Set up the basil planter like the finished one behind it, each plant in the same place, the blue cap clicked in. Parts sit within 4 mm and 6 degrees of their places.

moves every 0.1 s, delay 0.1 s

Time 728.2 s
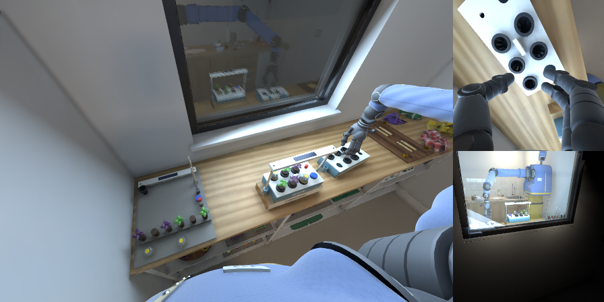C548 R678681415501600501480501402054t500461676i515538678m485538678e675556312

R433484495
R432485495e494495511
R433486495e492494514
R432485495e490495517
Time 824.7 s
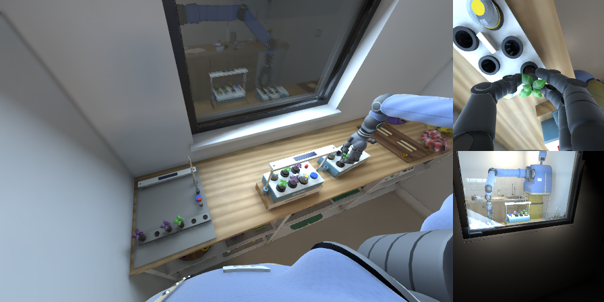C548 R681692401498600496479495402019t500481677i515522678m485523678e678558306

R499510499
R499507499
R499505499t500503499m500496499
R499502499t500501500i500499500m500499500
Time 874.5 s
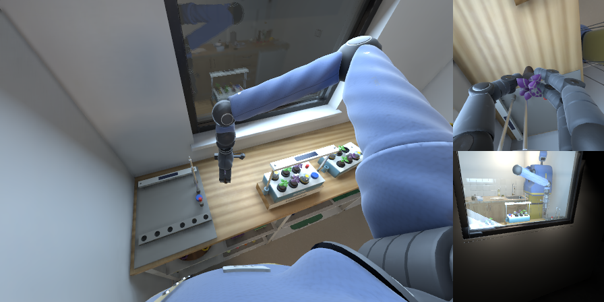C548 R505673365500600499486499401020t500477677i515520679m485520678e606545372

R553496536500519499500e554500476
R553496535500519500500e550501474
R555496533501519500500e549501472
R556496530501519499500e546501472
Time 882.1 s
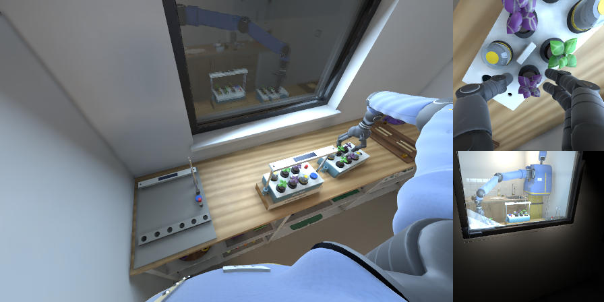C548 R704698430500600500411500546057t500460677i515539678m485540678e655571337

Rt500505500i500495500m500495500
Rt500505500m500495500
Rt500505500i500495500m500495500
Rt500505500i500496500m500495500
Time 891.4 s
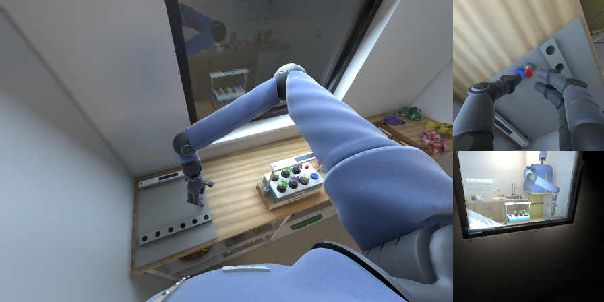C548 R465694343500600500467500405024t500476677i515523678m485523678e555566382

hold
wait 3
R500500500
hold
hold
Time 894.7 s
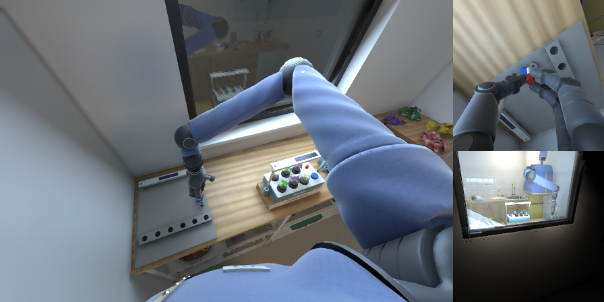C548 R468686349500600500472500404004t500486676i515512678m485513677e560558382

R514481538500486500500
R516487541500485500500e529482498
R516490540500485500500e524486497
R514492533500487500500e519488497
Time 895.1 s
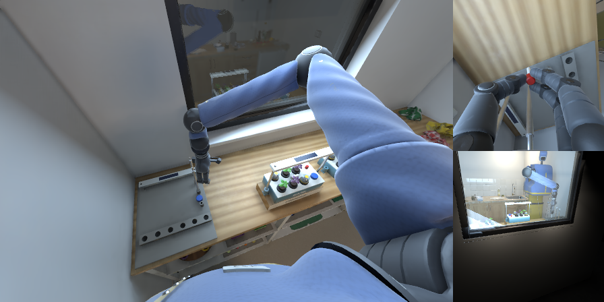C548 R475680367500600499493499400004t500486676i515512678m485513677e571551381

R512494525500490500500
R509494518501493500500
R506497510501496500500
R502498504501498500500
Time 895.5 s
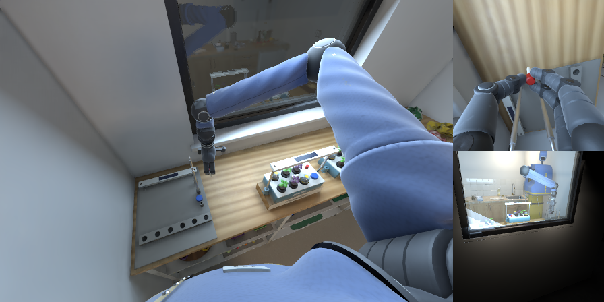C548 R479678375500600499504499400004t500486676i515512678m485513677e576548380

hold
R499499499
hold
hold
B501495498
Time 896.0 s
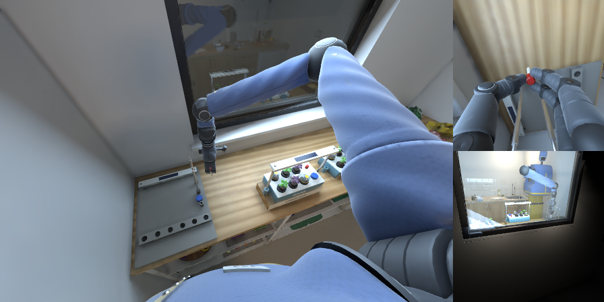C548 R479678376500600500505500400004t500486676i515512678m485513677e577547380

B502485494
B503475490
B505466487
B506459484
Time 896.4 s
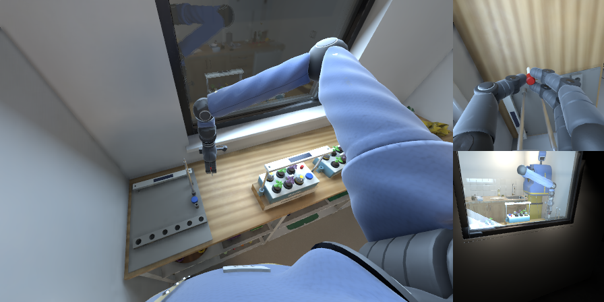C548 R481678376500600500505500400004t500486676i515512678m485513677e579547381

B506455483
B506453482
B506454482
B505458483
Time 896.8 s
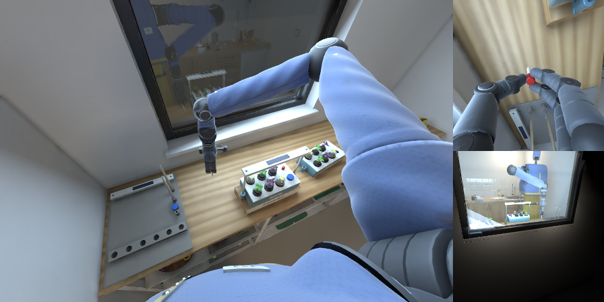C548 R479678376500600500505500400004t500486676i515512678m485513677e576547380

B504464486
B503472489
R498499498500500499500 B503482492
R498499499 B501492496
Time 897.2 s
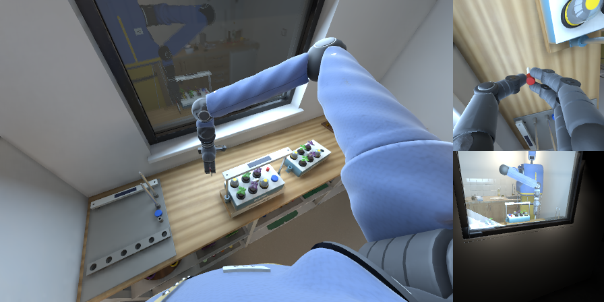C548 R478678376500600500505500400004t500486676i515512678m485513677e574547380

hold
hold
R500498498
hold
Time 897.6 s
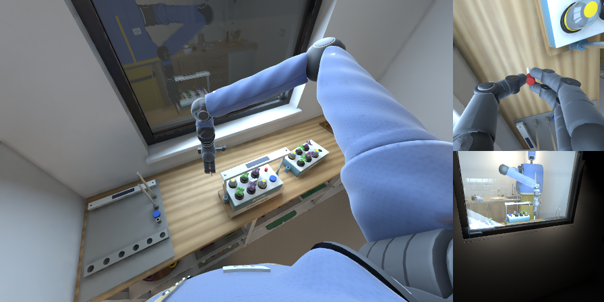C548 R479678376501600500505500400004t500486676i515512678m485513677e576547380

hold
hold
hold
hold
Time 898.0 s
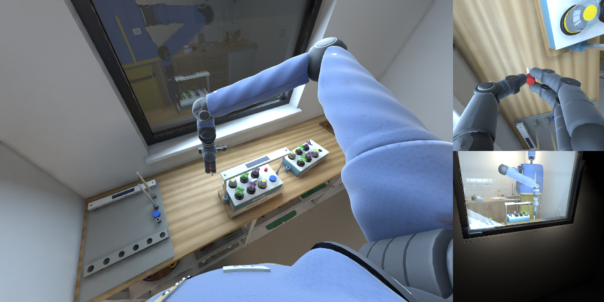C548 R479678376500600500505500400004t500486676i515512678m485513677e576547380

R507496503
R518493509
R527491513
R532491516
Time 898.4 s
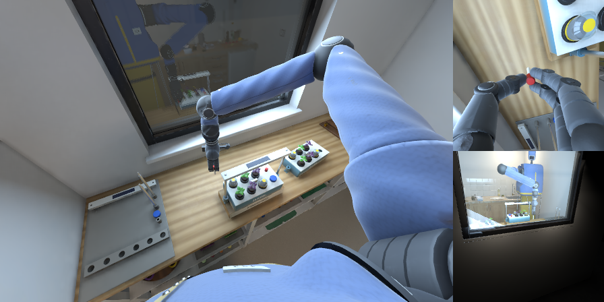C548 R487676380501600500505500400004t500486676i515512678m485513677e584546379

R539489520e537491490
R544488523e543489487
R549487526e547491484
R553487528e548491482
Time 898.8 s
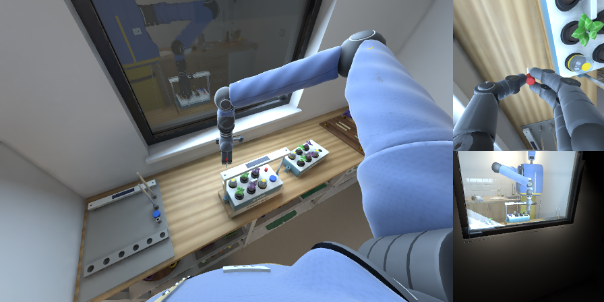C548 R506671390500600500505500400004t500486676i515512678m485513677e602541373

R555486530
R556486530
R557487528e541495479
R557487528e537494479
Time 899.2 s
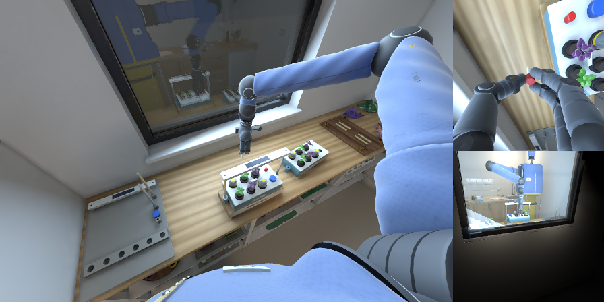C548 R530666403500600499505499400004t500486676i515512678m485513677e621538364

R556486528e535496479
R556487527e531496480
R557486526e529496480
R557487525e526497481
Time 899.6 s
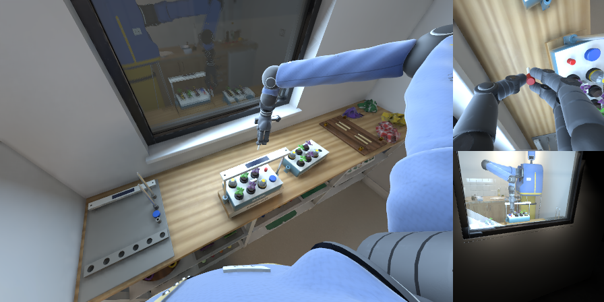C548 R555661415500600499505499400004t500486676i515512678m485513677e635536354

R558487525e523497482
R559488525
R559490524
R559493522
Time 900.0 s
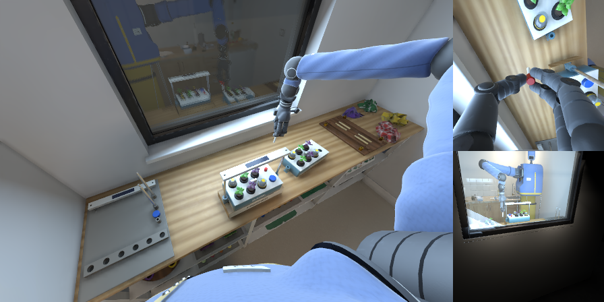C548 R581657426500600499505499400004t500486676i515512678m485513677e645535347

R560496520e513502489
R561498519e511501490
R561500517e510503491
R562502516
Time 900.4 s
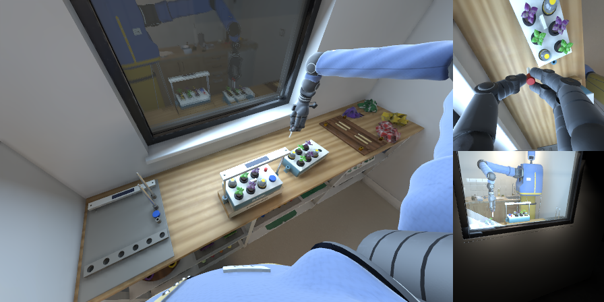C548 R608657435500600499505499400004t500486676i515512678m485513677e650535341

R562505515
R562509513
R560515512e499512503
R556521511e495513507
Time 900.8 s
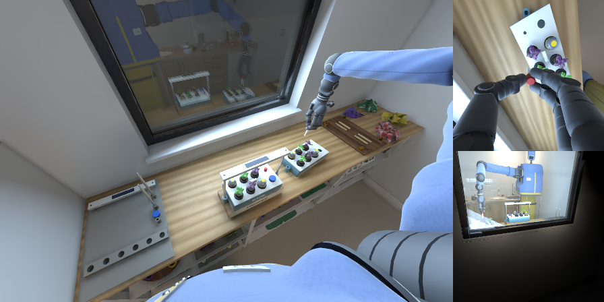C548 R635661441499600499505499400004t500486676i515512678m485513677e653539340

R547527510
R536531508
R522533504e492530511
R512530501e495532508
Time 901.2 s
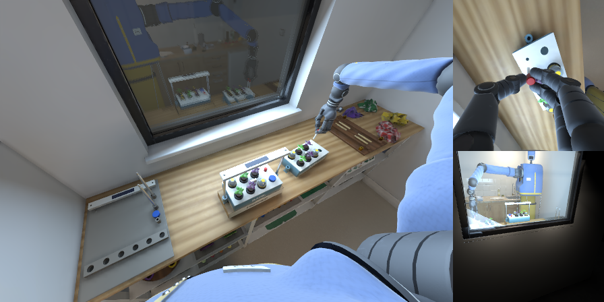C548 R652675445500600499505499400004t500486676i515512678m485513677e650547343

R505522499e496528506
R501514498501500500500e495522504
R499506498
hold
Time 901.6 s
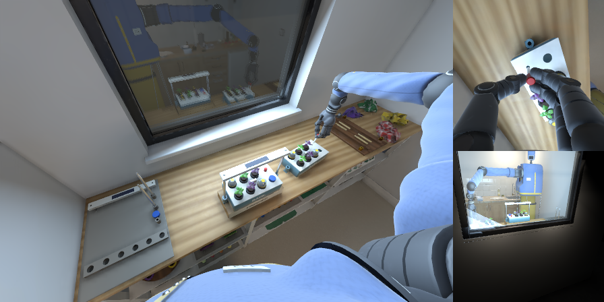C548 R654682445500600499505499400004t500486676i515512678m485513677e650555343

hold
hold
hold
hold
hold
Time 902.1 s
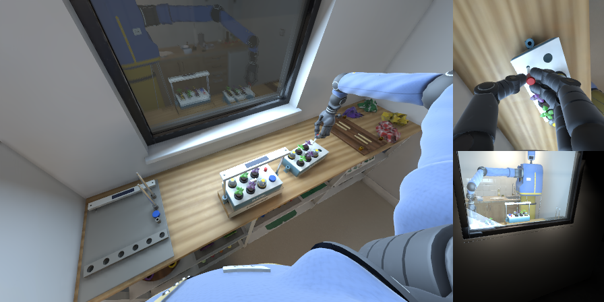C548 R654682445500600500505500400004t500486676i515512678m485513677e651555343

R499497498
hold
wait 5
R499499499499500500500
R498500500498500499500
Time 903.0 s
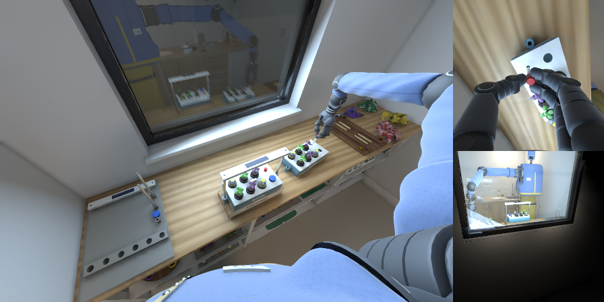C548 R654682445500600499505499400004t500486676i515512678m485513677e650555343

R498501501497500499500
R498502501
R498502501498500500500
R499502499498500499500
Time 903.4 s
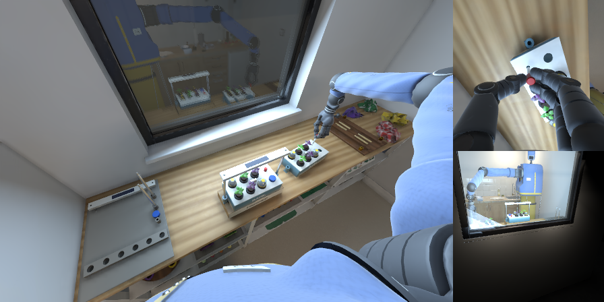C548 R654684446501600496505496400004t500486676i515512678m485513677e646556347

R499503499
R499504498
R499503498500500500500
R499502498
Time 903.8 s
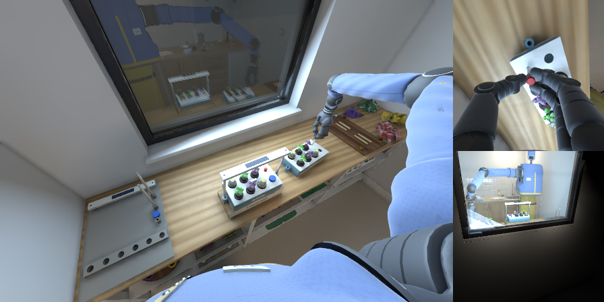C548 R654686447501600494505494400004t500486676i515512678m485513677e644558349

R499502498
R499502498500500500500
hold
R499499498
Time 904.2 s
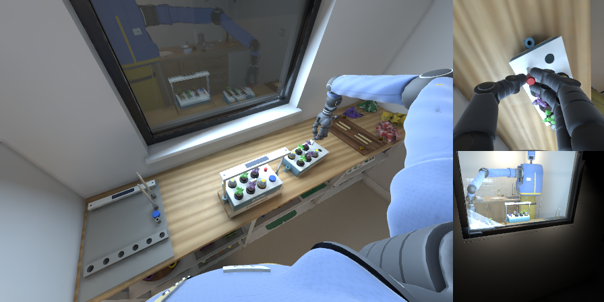C548 R654688447501600494505494400004t500486676i515512678m485513677e643558349

hold
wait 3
R500498498
hold
hold
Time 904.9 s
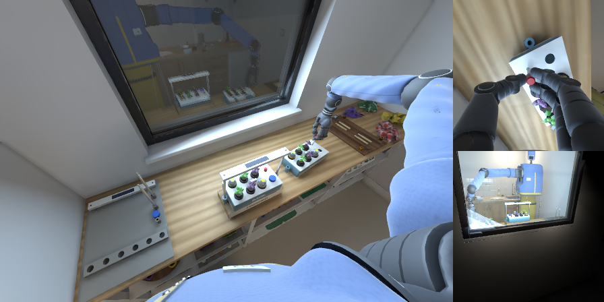C548 R654688447501600494505494400004t500486676i515512678m485513677e643559349

hold
R499505498
R499513498
R499518498
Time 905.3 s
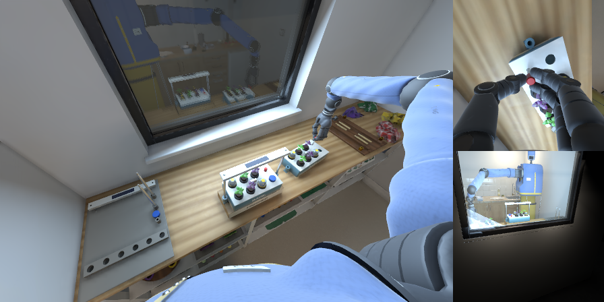C548 R654691447501600494505494400004t500486676i515512678m485513677e642561350

R498518498
R498515498
R499512498
R499508498
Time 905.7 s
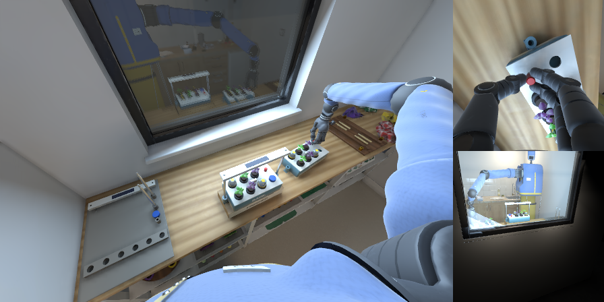C548 R654699447501600494505494400004t500486676i515512678m485513677e640565351

R499506498t500506498i500494498m500495498
Rt500502499i500498499m500498499
Rt500499500i500501500m500501500
Rt500498500i500502500m500502500
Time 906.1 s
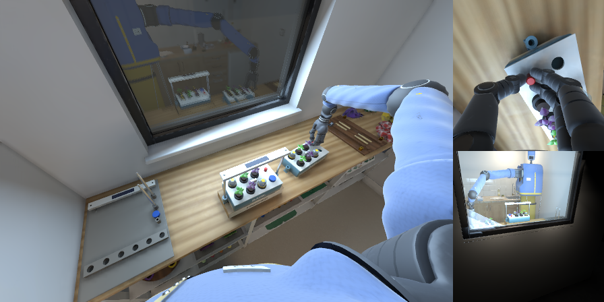C548 R654701447501600494505494400005t500485676i515513678m485513678e640566352

Rt500497500i500503500m500504500
Rt500496500i500504500m500505500
Rt500494500i500509500m500508500
Ri500509500m500507500
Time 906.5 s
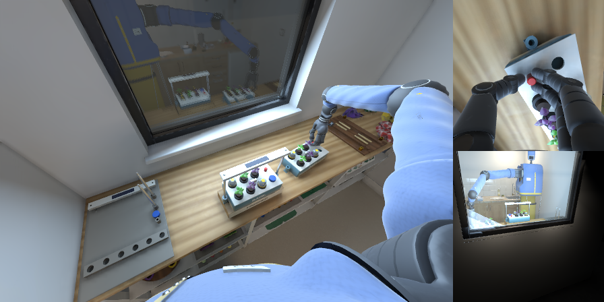C548 R654701447501600494505494400014t500481676i515517678m485518678e640566352

Ri500508500m500506500
Ri500502500m500502500
Ri500499500m500499500
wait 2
R499488498
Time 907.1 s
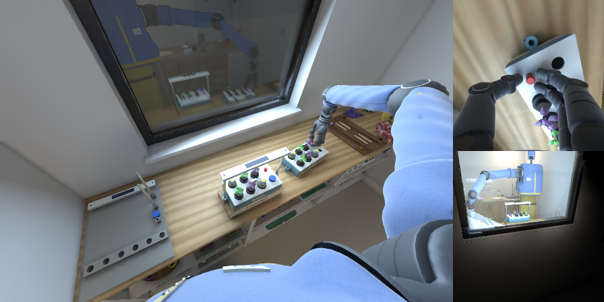C548 R654701447501600494505494400022t500478676i515522678m485522677e640566352

R499476497
R497465495
R492461492t500496500i500503500m500503500
R481458488
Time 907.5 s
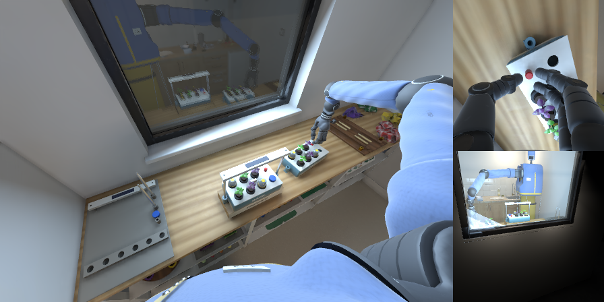C548 R653690446501600495505495400021t500478676i515522678m485521677e645559347

R468459484500501500500e512477490
R455465479
R445473477
R440483476499501501500
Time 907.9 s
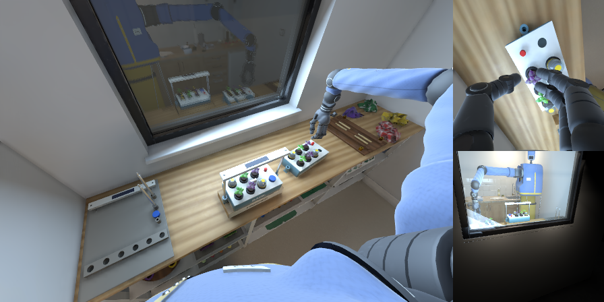C548 R638675439502600496504496400028t500474676i515525678m485524678e653550341

R438489476
R437495475e496498504
R435497476500501501500e493498507
R435497476e491501509
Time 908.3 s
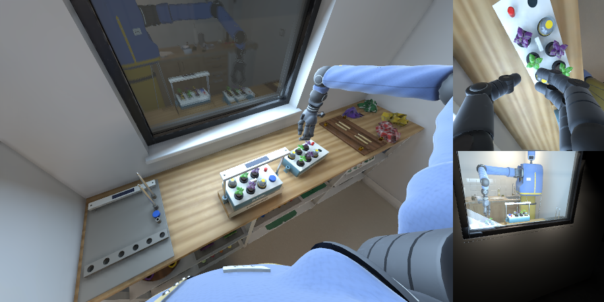C548 R612671430501600496503496400028t500474676i515525678m485524678e653548340

R435497475e488502512
R436497475499501501500e484502515
R435496476e480501518
R436497476e480503518
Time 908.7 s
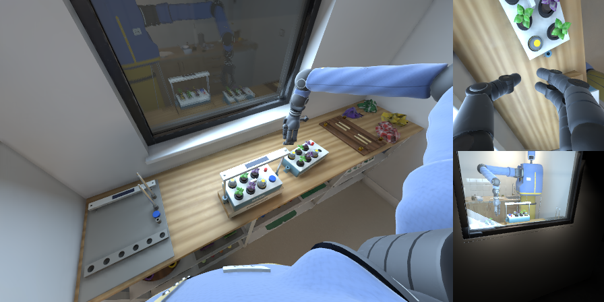C548 R585670420501600496502496400028t500474676i515525678m485524678e647547346

R436495476500501500500e478500519
R436494475e473490521
R437492476500501501500e469486522
R437492476e467489522
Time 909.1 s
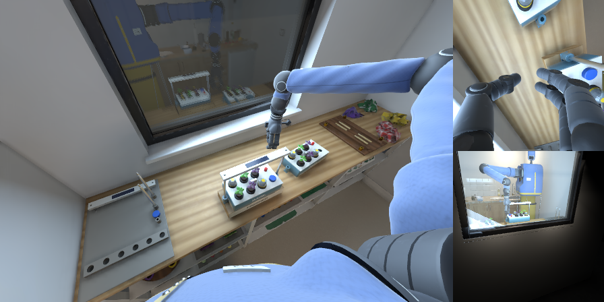C548 R557668410501600497501497400028t500474676i515525678m485524678e636543355

R438492476
R437491476500501501500
R437490476
R438491475499501500500e455485522
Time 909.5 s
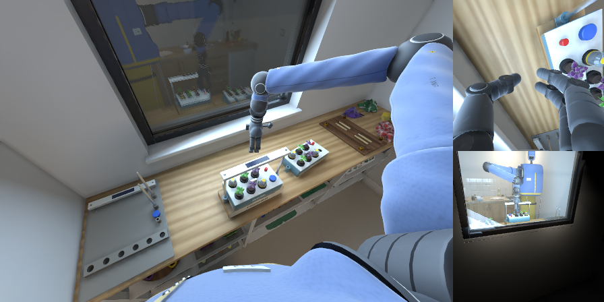C548 R531665401501600498499498400028t500474676i515525678m485524678e621541365

R438490476500501500500e449477521
R437489476500501500500e450486519
R438490475e453496517
R439490475500501501500e452500515
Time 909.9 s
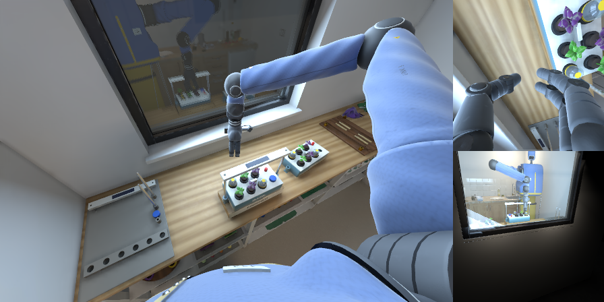C548 R504661391501600497498497400028t500474676i515525678m485524678e598534373

R439489475500502501500e450499513
R439489474500502500500
R438488472500502500500e444494509
R439489470500502501500e441482504
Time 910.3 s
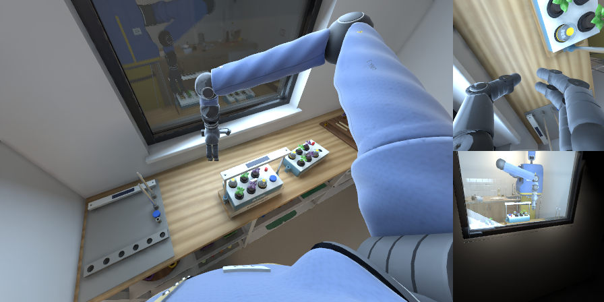C548 R478657380501600498495498400028t500474676i515525678m485524678e573532379

R440489470501502501500e441481501
R441491469e442493500
R442492469e444502499
R442493469e444504497
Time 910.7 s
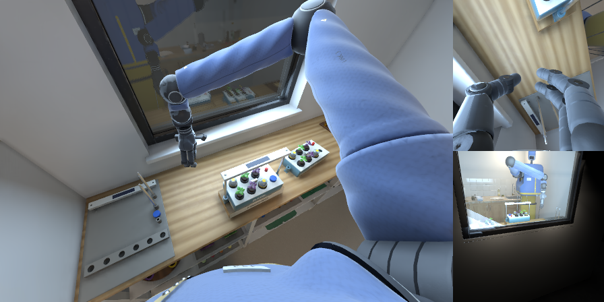C548 R452653368501600499493499400028t500474676i515525678m485524678e548527379

R441493468500501501500e443503494
R441495467
R442494468e442502488
R446495470501500500500e442486482
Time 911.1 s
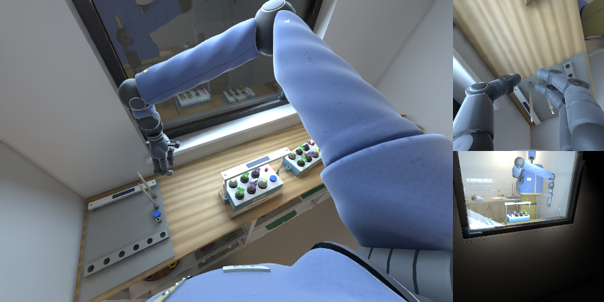C548 R427651355501600498492498400028t500474676i515525678m485524678e522527375

R451496473e447485480
R461498477e461496485
R469500482e472504490
R479501488
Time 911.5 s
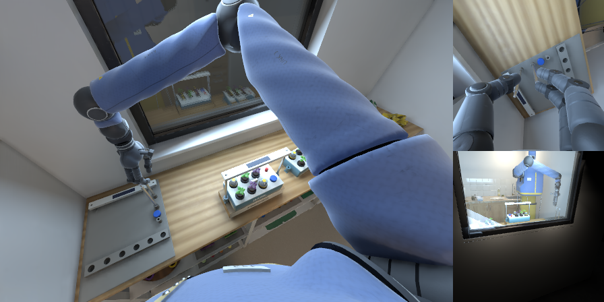C548 R408650345501600499492499400028t500474676i515525678m485524678e503523368

R487502492
R494501496501501501500
hold
hold
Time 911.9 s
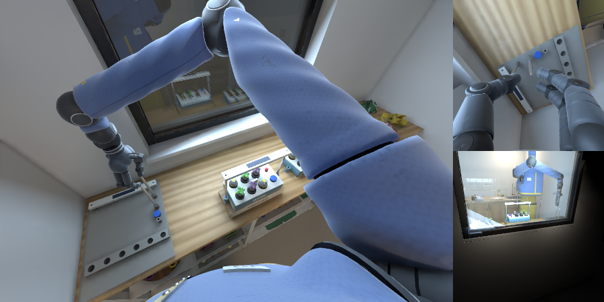C548 R403651342501600500491500400028t500474676i515525678m485524678e499524366

hold
hold
hold
R500500499
R500500500
